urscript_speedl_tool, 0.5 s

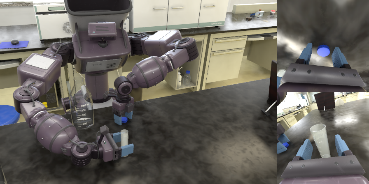R -37 626 733, 90 5 43, 43 1 -90, 68. L -59 668 955, -1 100 -1, 66 1 75, 60. Camera 683, 1 48 88, 100 -2 0

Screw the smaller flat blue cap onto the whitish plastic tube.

speedl(in_tool([-0.001, 0.001, 0.000, 0.00, 0.00, 0.00]), a=5) # right
rq_move(255) # right
speedl(in_tool([0.000, 0.000, 0.000, 0.00, 0.00, 0.00]), a=5) # left
rq_move(248) # left
